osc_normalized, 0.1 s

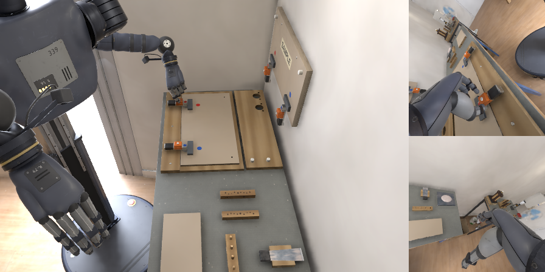R 504 -192 1302, 0 0 -100, 100 0 0, 96, tips 15 -12 123, 21 106 124, 4 106 125, -13 107 122, -28 104 102. L 81 479 928, 21 20 -96, -66 75 1, 17, tips 15 -25 124, 16 -69 125, 6 -45 63, -10 -42 56, -22 -42 51. Base. Camera 847 -263 1783, -44 53 -72, 77 63 -1

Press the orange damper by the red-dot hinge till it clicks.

[0.000, 0.000, 0.000, 0.000, 0.000, 0.000, -1.00, 0.000, 0.000, 0.000, 0.000, 0.000, 0.000, 0.000, 0.000, 0.000, 0.000, 0.000, 0.000, 0.000, 0.000, 0.000, 0.021, -0.031, 0.013, 0.000, 0.000, 0.000, 0.58, 0.000, 0.000, 0.000, 0.000, 0.000, 0.000, 0.000, 0.008, 0.004, 0.000, -0.011, 0.021, -0.007, -0.011, 0.007, 0.000, 0.000, 0.000]
